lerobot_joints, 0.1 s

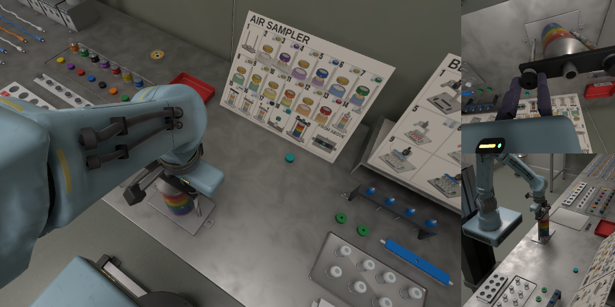R joints 29 11 42 124 -26 55 5, 421 49 212, 1 -1 -100, -1 100 -1, 27. Torso joints 552. Base. Camera 285 -124 664, 45 26 -86, 55 -83 4
{"j1.pos": 29.4, "j2.pos": 11.5, "j3.pos": 42.3, "j4.pos": 124.4, "j5.pos": -25.7, "j6.pos": 55.2, "j7.pos": 4.6, "grip.pos": 38, "t1.pos": 551.9, "forward.pos": 0.0, "left.pos": 0.0, "turn_left.pos": 0.0}

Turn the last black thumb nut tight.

{"j1.pos": 27.0, "j2.pos": 12.0, "j3.pos": 39.2, "j4.pos": 123.3, "j5.pos": -25.2, "j6.pos": 55.6, "j7.pos": 29.2, "grip.pos": 32, "t1.pos": 552.0, "forward.pos": 0.0, "left.pos": 0.0, "turn_left.pos": 0.0}
